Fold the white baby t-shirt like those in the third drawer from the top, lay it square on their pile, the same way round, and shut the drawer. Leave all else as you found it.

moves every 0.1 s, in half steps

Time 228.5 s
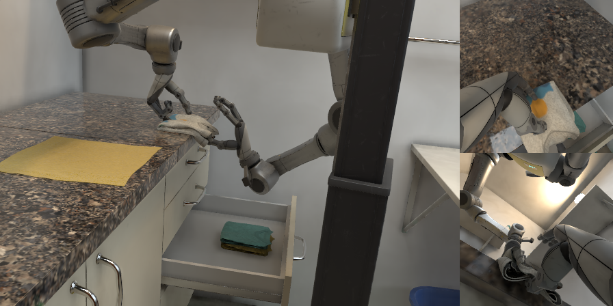C517 R492575582404476515524403497100t512510633i526624630m506628633r487626627e586554546 L468571585561577517579444475033t513483634i516415635m507453580r489456571e433504487

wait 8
Li500500501
hold
hold
Rt500500501i499491504m500491503r501491503
Ri500493503m501489503r502489504
Ri500492503m501489503r501489504
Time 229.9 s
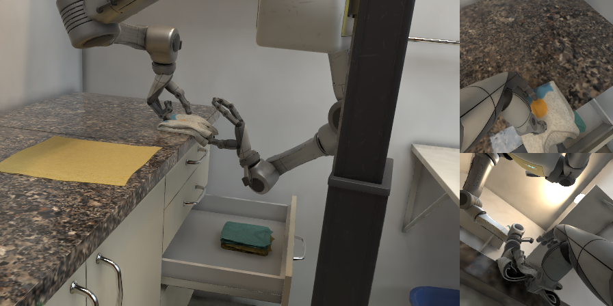C517 R492575582404476515524403497092t512509634i526616634m507619635r488617630e586554546 L468571585561577517579444475033t513483634i516416636m507453580r489456571e433504487

Ri501497501m500489502r501489503 Li500500499
Ri501501500m500489502r500489503
Ri501505499m500489502r500491502 Li499499499
Ri500503499m500489501r500494501 Li500499500
Ri500499500m500492500
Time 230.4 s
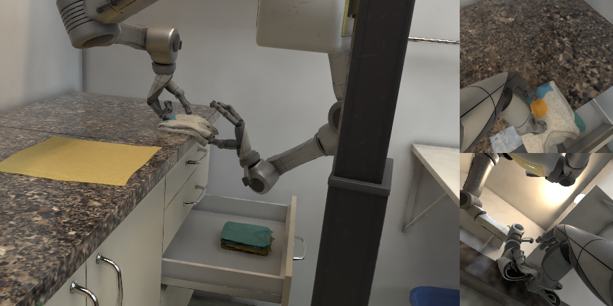C517 R492575582404476515524403497083t512510634i526615634m507602638r488604634e586554546 L468571585561577517579444475033t513483634i516416635m507453580r489456571e433504487

Ri500499500m500494499r500497499
Ri500498501m500496499
Ri500495502m500496499r500497499
Rm500497499r500496499
Ri500499500m500497499
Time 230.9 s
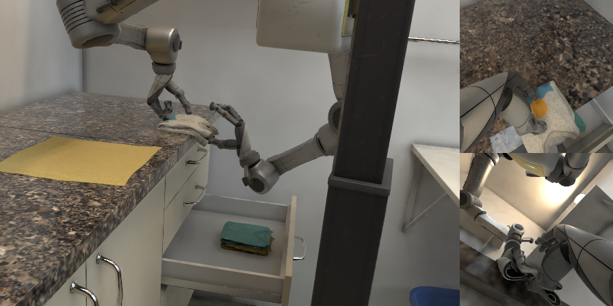C517 R492575582404476515524403497076t512510634i526609636m507596636r488598632e586554546 L468571585561577517579444475033t513483634i516415635m507453580r489456571e433504487

Rt500498500i499503499m500500499r500502499
Rt500501500i499500499m500497499r500501499
Rt501505499i499497499m500494499r500497499
R501496499500500497500t501509500i499492500m500490500r500492500
R501496499500500494500t502510500i500493499m500489500r500490500
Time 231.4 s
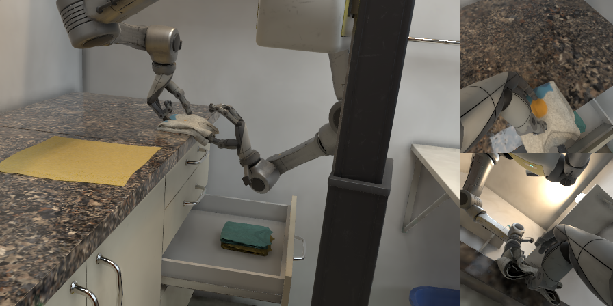C517 R492575582404477515523403497064t513515634i525603636m507587635r488594631e587554546 L468571585561577517579444475033t513483634i516416635m507453580r489456571e433504487

R500496500500500492500t501509500i500493499m500490500r500489500
R499496499499500490500t500502500i500492500m500495500r500489500
R497494497499500490500t500501500i500490500m500496500r500495500e518494499
R499494499499500490500t500501500i500489500r500495500
R497494500499500490500i500489500m500499500r500496500 Li499500501
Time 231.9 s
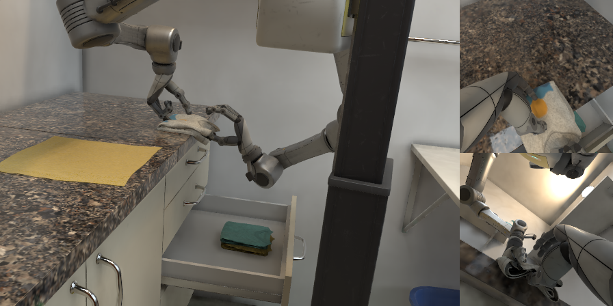C517 R491574582402486515514401498047t514521634i525588636m507579635r489582631e592552545 L468571585561577517579444475033t513483634i516415635m507453580r489456571e433504487

R496494499499500490500t500503500i500489500
R497492497499502490500i500499500m500498500r500496500
R496488499499502490500t501511498i500497499m500494499r500497500
R496486499500500492500t500501500i500497500m500501500r500501500 Li500499499
R496488499500500492500t500504500i500495500m500499500r500499500
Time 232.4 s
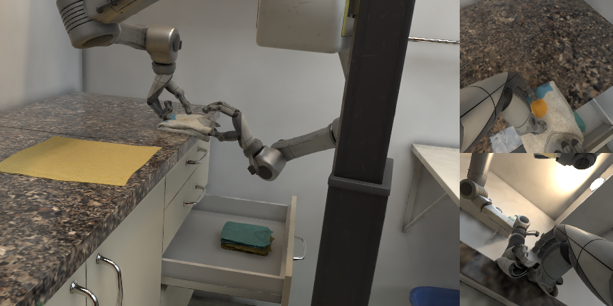C517 R490572583401495515505400499036t515527634i525580635m507576635r489578631e596550543 L468571585561577517579444475033t513483634i516416636m507453580r489456571e433504487

R496488499499500493500t499495501m500504500r500502500
R494488497499500493500i500499500
R493488499499500490500m500502500 Li501499500
R492490500499500490500
R492492500499500493500
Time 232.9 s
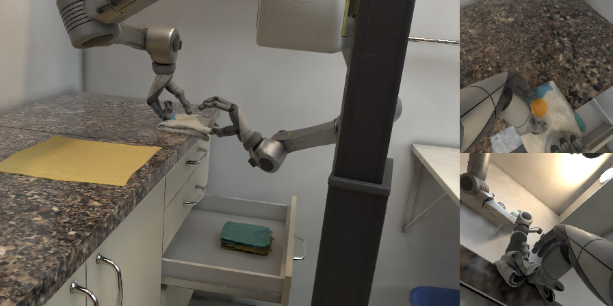C517 R487570583401503515497400500040t514523634i525578635m507579635r489579631e600548542 L468571585561577517579444475033t513483634i517415635m507453580r489456571e433504487

R490494499499500493500
R490494499499500493500
R493494499500500494500 Li499500500
R496496499
R499498499500500497500
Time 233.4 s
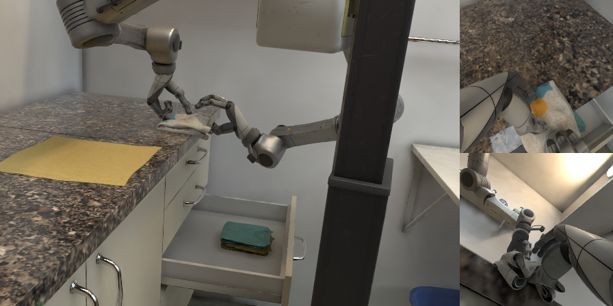C517 R485570583402508515492400501040t514523634i525578635m507579635r489579631e601548542 L468571585561577517579444475033t513483634i516415635m507453580r489456571e433504487

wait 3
Li500500501
hold
Li501501500
Rt500503500i500498500m500498500r500498500
R500500497t501506500i500495500m500495500r500495500
R500502497r500495500
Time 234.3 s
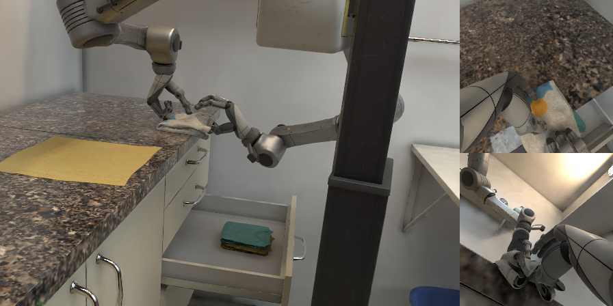C517 R485570583402509515491400501033t515526634i525575635m507576635r489576631e601548542 L468571585561577517579444475032t513483634i517416635m507453580r489456571e433504487

Rt501505500i500495500m500495500r500495500 Li500499500
R501502499t501504500i500495500m500495500r500495500
R501502499t501504500i500495500m500495500r500495500
R500502497t501504500i500495500m500495500r500495500 Li499500500
R500502497t501504500i500495500m500495500r500495500 L500490497
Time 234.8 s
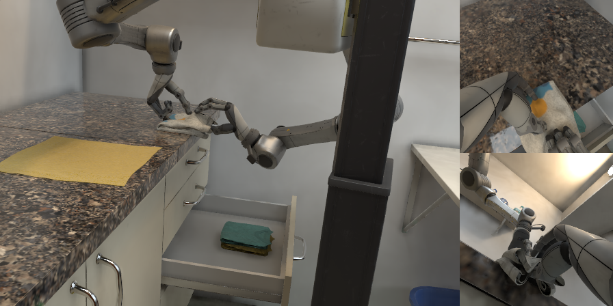C517 R485571583402509515491400501020t516532634i525568636m507568635r489569631e600548542 L468571585561577517579444475033t513483634i516416635m507453580r489456571e433504487

R501504499t501504500i500495500m500495500r500495500 L497480497
R501504499t501504500i500495500m500495500r500495500 L496468496
R500502497t501504500i500495500m500495500r500495500 L494456494
R500502497t501505500i500494500m500495500r500495500 L493448493e487480493
Rt501505500i500494500m500495500r500495500 L493444490
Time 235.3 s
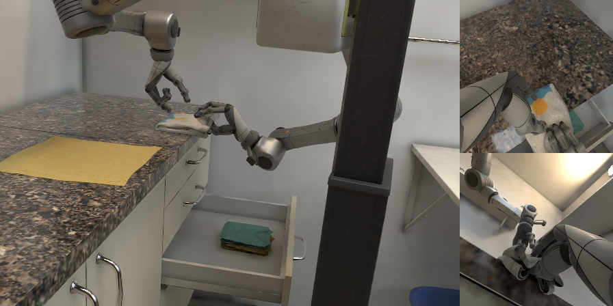C517 R485572583402509515491400501008t516537635i525561636m507561636r489561632e600548542 L467561584561577518579444475033t513483634i516416635m507453580r489456571e430500486

R501502499t501505500i500494500m500495500r500495500 L494444480
R500502497t501506499i500493499m500494499r500494500 L496446473
R500500497t501506499i500492498m500493499r500494500 L493450462
Rt501503499m500493499r500494500 L494452452
Ri499497499m500493499 L494454446
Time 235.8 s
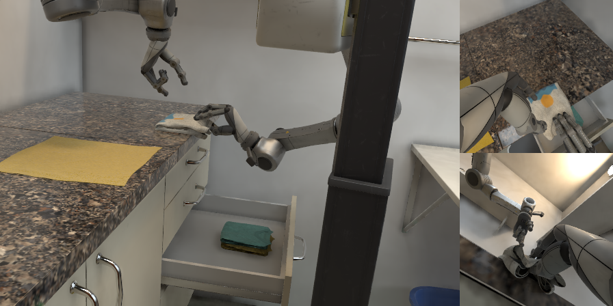C517 R485573583402509515491400501005t516535636i527555636m507556637r489553632e599548542 L465547575561577518579444475033t513483634i516416635m507453580r489456571e424493479

Rt502513497i497494498m499496498 L494458443
Rt503524493i496489496m499495496 L494466443
Rt504532488i496484493m499492494 L494472443
Rt504532488i496483493 L496474445
Rt504531488m499490495 L496476445
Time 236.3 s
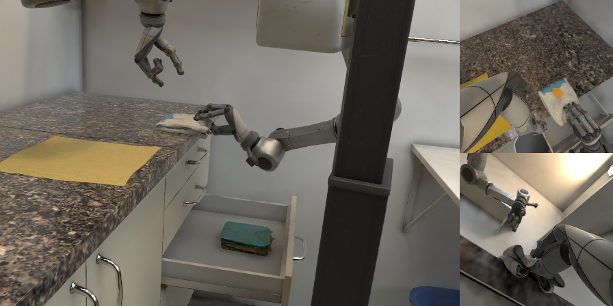C517 R485573583402509515491400501002t516538635i526556636m507558636r489552632e599548542 L463539561561577518579444475033t513483634i516416635m507453580r489456571e419487466

Rt504531487r500499499 L497478443499500499500
Rt504530488m499489495 L497478443e493494448
Rt504530488i497482493 L498480442
Rt504530488 L498482439
Rt504531488 L497482438
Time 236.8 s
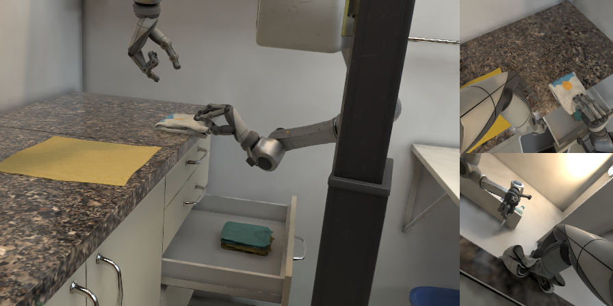C517 R485573583402509515491400501002t516538636i527554636m507558637r488552632e599548542 L462534545561577518579444476033t513483634i516416635m507453580r489456571e418485452

Rt504532487 L497484438
Rt504532487m498488494 L500486438
Rt504532487 L501490436
Rt504532487 L500492441
Rt504532487 L500496449
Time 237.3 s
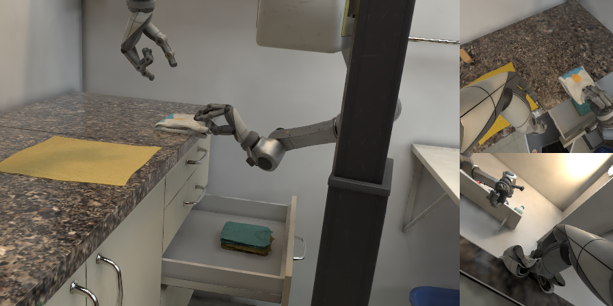C517 R485573583402509515491400501002t516538636i527554636m505557637r488552632e599548542 L462531529561577518579444475033t513483634i516416635m507453580r489456571e418481435

Rt504532487 L501498465
Rt504532487 L503498480
Rt504532487 L503498492
Rt504532487
Rt504532487
Rt504532487
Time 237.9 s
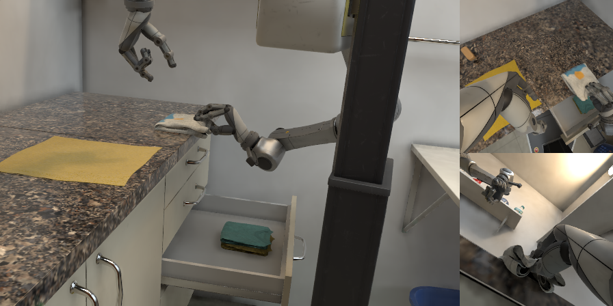C517 R484573583402509515491400501002t516538636i527554636m505557637r488552632e599548542 L462531525561577518579443475033t513483634i516416635m507453580r489456571e419480429

Rt504532487
Rt504532487
R501500501t504532487 L501498501
Rt504532487
Rt504532487 L501500501
Rt504532487
Rt504532487
Rt504532487
R503498500t504532487
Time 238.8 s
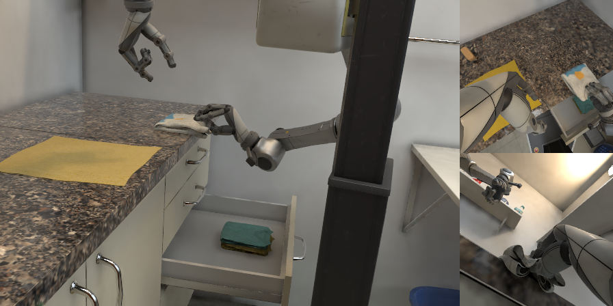C517 R484573583402509515491400501002t516538636i527554636m505557637r488552632e599549542 L462531525561577518579443475033t513483634i516416635m507453580r489456571e419480430

R504494501500500497500t504532487
R506490500500500494500t504532487
R510486499499500490500t504532487
R513482499497500486500t504532487
R514478500497500486500t504532487
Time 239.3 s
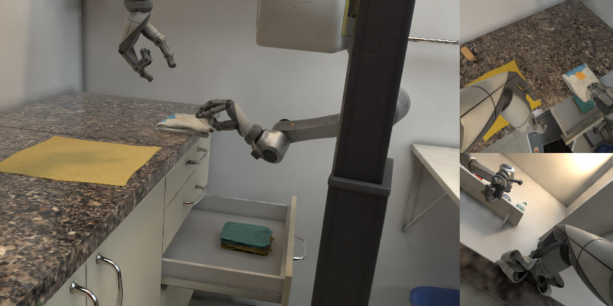C517 R486570583403518515482402503002t516538636i527554636m505557637r488552632e604546541 L462531525561577518579443475033t513483634i516416635m507453580r489456571e419480430

R517478500499500484500t504532487
R518478501497500483500t504532487
R518478501497500483500t504532487
R518478501497500483500t504532487
R518480501497500483500t504532487
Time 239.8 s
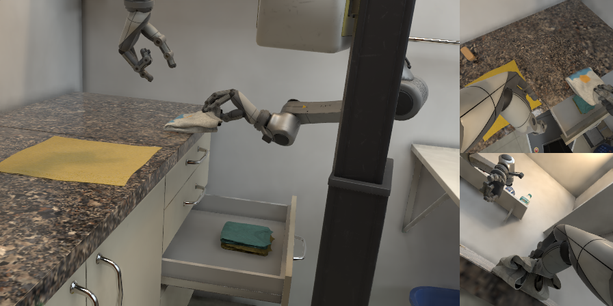C517 R491565584407533514467406505002t516537636i527554636m505557637r488552631e616539544 L462531525561577518579443475033t513483634i516416635m507453580r489456571e419480430

R518482501497502483500t504532487
R520482503497500483500t504532487
R523482503497500483500t504532487
R523482503499500484500t504532487
R523482503499500484500t504532487e537468525
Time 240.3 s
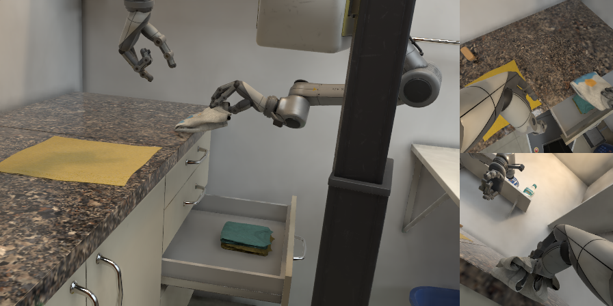C517 R496561585413548514452412507002t516537636i527554636m505557636r488552631e627530551 L462531525561577518579443475033t513483634i516416635m507453580r489456571e419480430

R524482504497500483500t504532487
R524482507497502483500t504532487
R525484508497502483500t504532487
R524486507497500483500t504532487
R524490507497500483500t504532487
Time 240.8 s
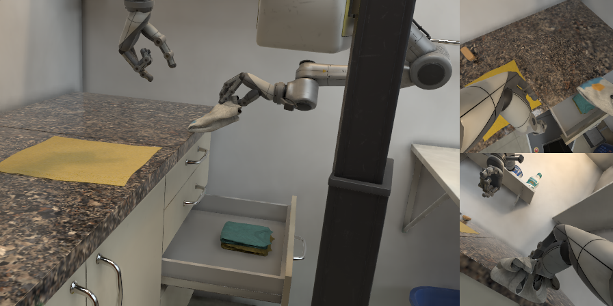C517 R502558587422562512439422510002t516537636i527554635m505557636r488552631e637519563 L462531525561577518579443475033t513483634i516416635m507453580r489456571e419481430

R523494508499500484500t504533487
R521500513499500484500t504533487
R523508517497500486500t504533487
R526516523497500486500t504533487
R527526527499500484500t504533487
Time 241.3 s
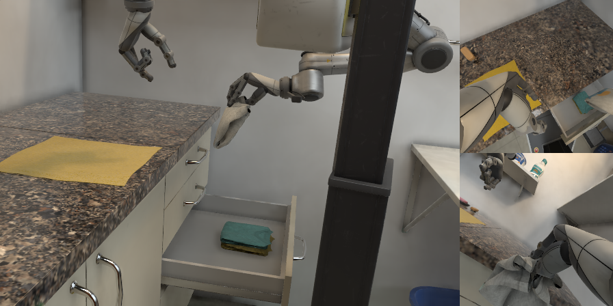C517 R509561592432573511428431511002t516537636i527553635m505556636r488552631e642509578 L462531526561577518579443475033t513483634i516416635m507453580r489456571e419481430

R524536530499500484500t504533487
R521540530499500484500t504533487
R517542528497500486500t504533487
R511540525497500486500t504533487
R509540523499502487500t504533487
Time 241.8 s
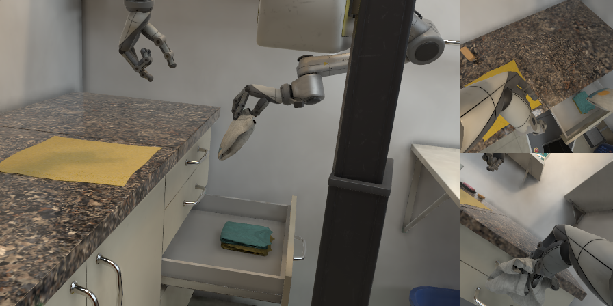C517 R513572599442581509420442513002t516537636i527553635m505556636r489552631e640505591 L462531526561577518579443476033t513483634i516416635m507453580r489456571e419481430

R506540520500502492500t504533487e485502535
R503540517500500494500t504533487e485508527
R501538516500500494500t504533487
R501540516500500494500t504533487
R501544516500500494500t504533487
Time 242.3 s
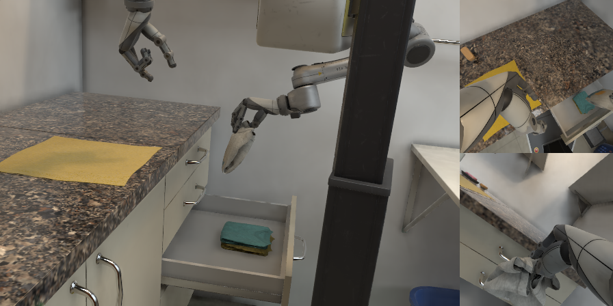C517 R514584604447584509417446513001t516537636i527553635m505556636r489552631e636508597 L462531526561577517579443476033t513483634i516416635m507453580r489456571e419481430

R501544516t504533487
R501544516499500496500t504533487
R501546513500500494500t504533487
R500546511500500494500t504533487
R499546510500500494500t504533487
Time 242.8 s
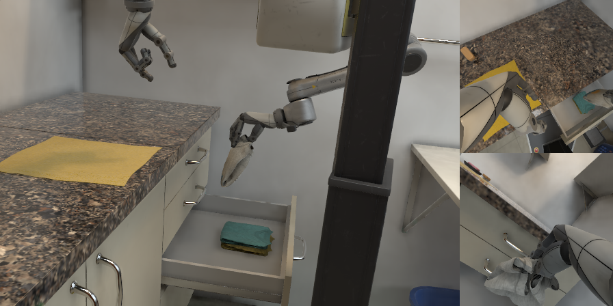C517 R513597608450586508415449513001t516537636i527553635m505556636r489552631e632514597 L462531526561577517579443476033t513483634i516416635m507453580r489456571e419481430

R500546508500500494500t504533487
R501544507500500494500t504533487
R500544506499500496500t504533487
R499544504499500496500t504533487
R499546504t504533487
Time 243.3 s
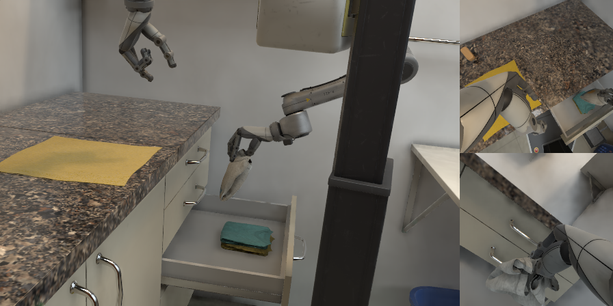C517 R513610610453588507413453513001t516537636i527553635m505556636r489552631e627521596 L462531526561577517579443476033t513483634i516416635m507453580r489456571e419481430

R500546503500500497500t504533487
R500546503500500494500t504533487
R499544501t504533487
R499546501t504533487
R499546501500502497500t504533487e476528490
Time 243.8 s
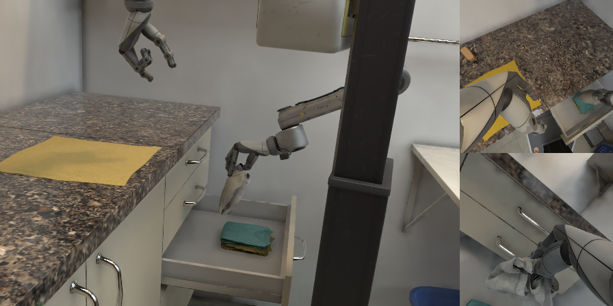C517 R512623611455589507412455514001t516537636i527553635m505556636r489552631e621530591 L462531526561577517579443476033t513483634i516416635m507453580r489456571e419481430

R499546501t504533487e473524499
R499542501500500497500t504533487e475524494
R500538500500500497500t504533487e477522489
R500528500500500497500t504533487e483518492
R500518500t504533487e487512496
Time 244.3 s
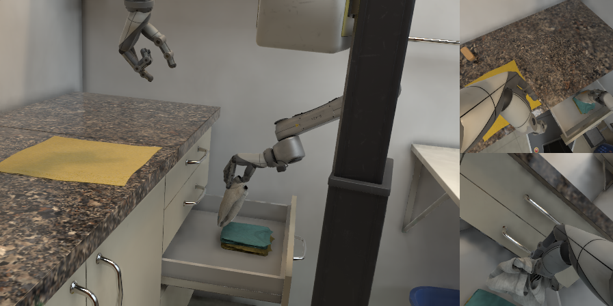C517 R512633612457590507411457514001t516537636i527553635m505556636r489552631e615536588 L462531526561577517579443476033t513483634i516416635m507453580r489456571e419481430

R501508499t504533487e493506501
R501502499t504533487e497500503
Rt504533487e499500504
Rt504533487
R501498499499500499500t504533487
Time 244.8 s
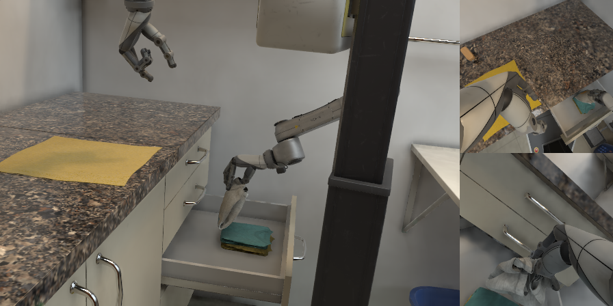C517 R512634612458590507411457514001t516537636i527553635m505556636r489552631e614537588 L462531526561577517579443475033t513483634i516416635m507453580r489456571e419481430

Rt504533487
Rt504533487
Rt504533487
Rt504533487
Rt504533487
Rt504533487
Rt504533487
Rt504533487
Rt504533487
Rt504533487
R500500497t504533487
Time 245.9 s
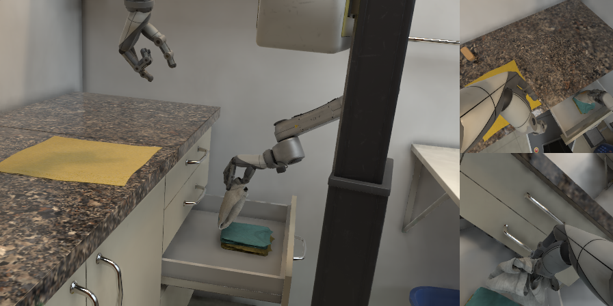C517 R512634612458591506411458514001t516537636i527553635m505556636r489552631e614537589 L462531526561577517579443476033t513483634i516416635m507453580r489456571e419481430

R500502497t504533487
R500506497t504533487
R503508497t504533487
R504510496t504533487
R504510496t504533487
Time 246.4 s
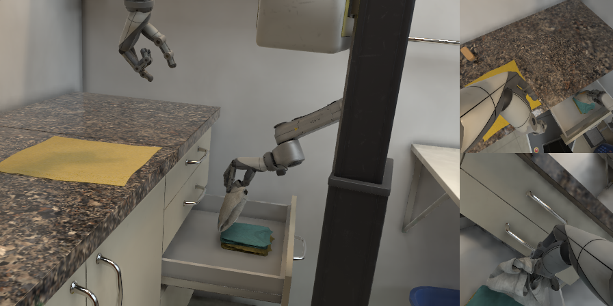C517 R512636611458591506411458514001t516537636i527553635m505556636r489552631e613538587 L462531526561577517579443476033t513483634i516416635m507453580r489456571e419481430

R503510497t504533487
R503510497t504533487
R503508497t504533487
R506508497t504533487
R507510499t504533487
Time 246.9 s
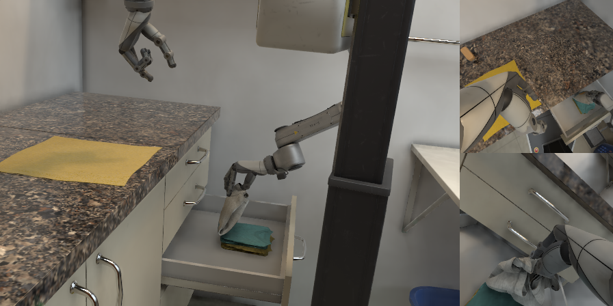C517 R513639611458591506411458514001t516537636i527553635m505556636r489552631e612540584 L462531526561577517579443475033t513483634i516416635m507453580r489456571e419481430

R507510499t504533487
R506508497t504533487
R507508499t504533487
R507508499t504533487
R508508497t504533487
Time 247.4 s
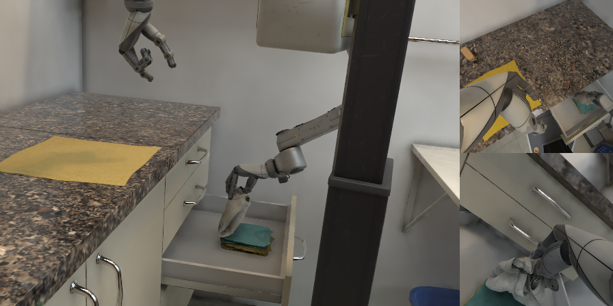C517 R515642611458591506411458514001t516537636i527553635m505556636r489552631e611542581 L462531526561577517579443475033t513483634i516416635m507453580r489456571e419481430

R508506497t504533487
R510506499t504533487
R510506499t504533487
R508508497t504533487
R508508497t504533487
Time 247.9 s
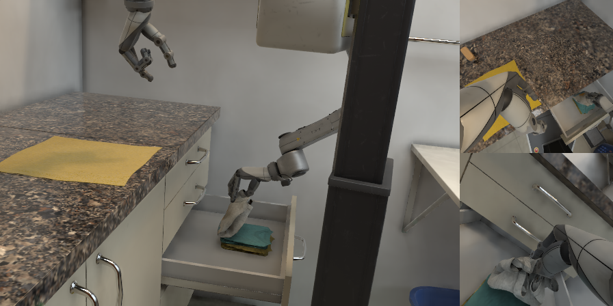C517 R517644611458591506411458514001t516537636i527553635m505556636r489552631e610543579 L462531526561577517579443475033t513483634i516416635m507453580r489456571e419481430

R510506499501500501500t504533487
R511506497t504533487
R511506497t504533487
R510506499499500501500t504533487
R510508499t504533487
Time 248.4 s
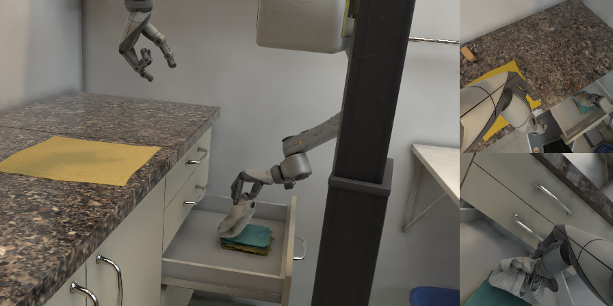C517 R519646610457590506411456514001t516537636i527553635m505556636r489552631e609544576 L462531526561577517579443475033t513483634i516416635m507453580r489456571e419481430

R508508497t504533487
R508506497501500501500t504533487
R507506499t504533487
R510508499t504533487
R510508499t504533487
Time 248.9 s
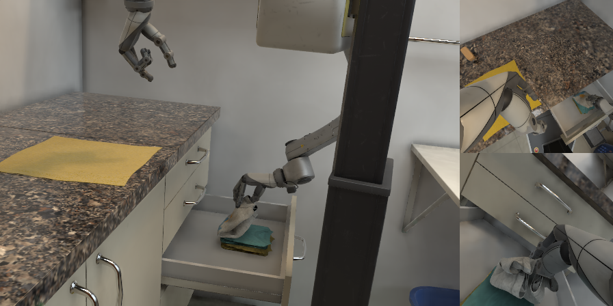C517 R522648610456590507412456514001t516537636i527553635m505556636r489552631e607545574 L462531525561577518579443475033t513483634i516416635m507453580r489456571e419481430

R510506499t504533487
R508506497t504533487
R508506497500500503500t504533487
R510506499t504533487
R510508499t504533487
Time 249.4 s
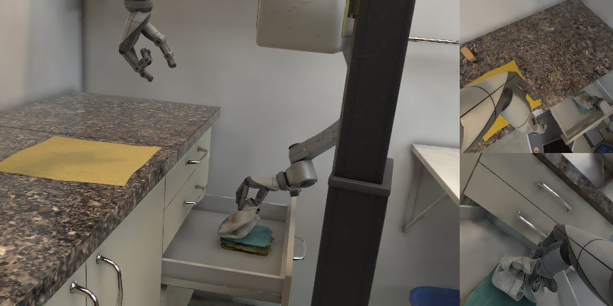C517 R524650610455589507412454514001t516537636i527553635m505556636r489552631e606547572 L462531526561577517579443475033t513483634i516416635m507453580r489456571e419481430

R508508497t504533487
R508508497t504533487
R510506499501500501500t504533487
R510506499t504533487
R510508499t504533487
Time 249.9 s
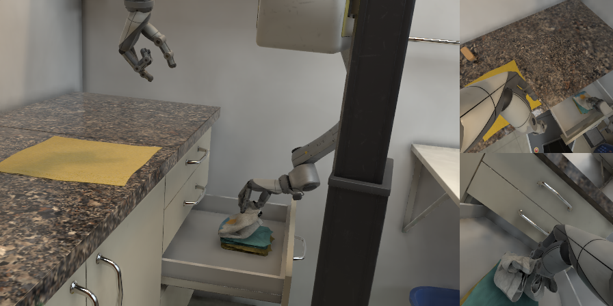C517 R526652609454589507412454514001t516537636i527553635m505556636r489552631e604548571 L462531526561577517579443475033t513483634i516416635m507453580r489456571e419481430

R508506497t504533487
R508508497t504533487
R510508499t504533487
R510506499t504533487
R510506499t504533487
